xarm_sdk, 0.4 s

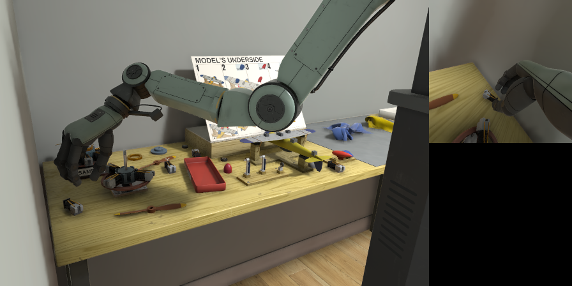R 326 568 884, 2 22 -98, -57 80 17, 28, tips 19 33 148, 31 79 150, 9 80 150, -14 49 80. Camera -414 446 1196, 92 -23 -31, -24 -97 2
arm.set_servo_cartesian([325.6, 567.8, 883.9, 170.2, 7.8, -146.1])
arm.set_gripper_position(204)
arm.move_thumb(19.4, 32.7, 148.4)
arm.move_index(30.6, 79.2, 149.9)
arm.move_middle(8.6, 79.7, 150.0)
arm.move_ring(-13.7, 48.6, 79.6)

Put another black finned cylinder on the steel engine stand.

arm.set_servo_cartesian([306.5, 588.9, 851.8, 173.7, 9.3, -142.4])
arm.set_gripper_position(208)
arm.move_thumb(19.1, 32.0, 149.2)
arm.move_index(30.5, 79.3, 150.1)
arm.move_ring(-13.7, 48.7, 79.7)
